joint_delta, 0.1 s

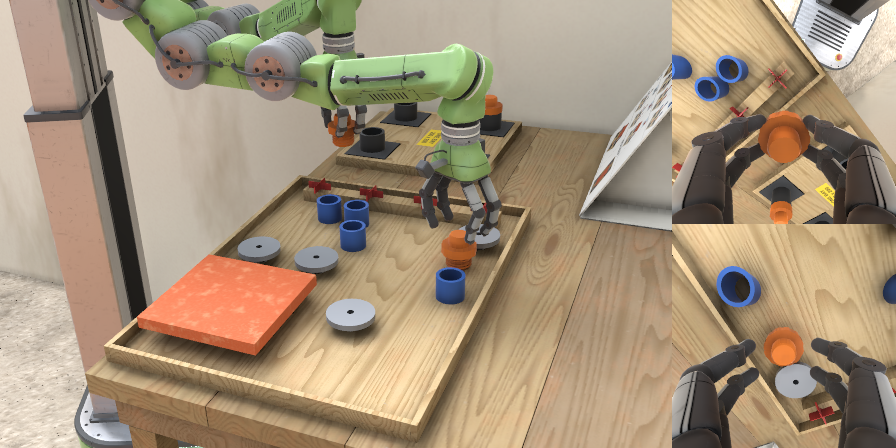R joints 26 45 31 23 138 122 -17, 619 -458 887, 0 0 -100, -64 77 -1, 61, tips 19 -39 147, 18 38 147, -18 39 147, -18 -39 147. L joints -43 11 70 36 111 158 85, 439 -140 952, 0 0 -100, -35 93 0, 40, tips 19 28 146, 18 -28 146, -18 -28 146, -18 28 146. Torso joints 669. Base. Camera 425 -1656 1515, -1 89 -46, 100 -2 -5

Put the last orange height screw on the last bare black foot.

R500502460511524459524493t500505500i500496500m500495500r500504500 L500500501500500500500485t500478492i502531488m502531488r502469488
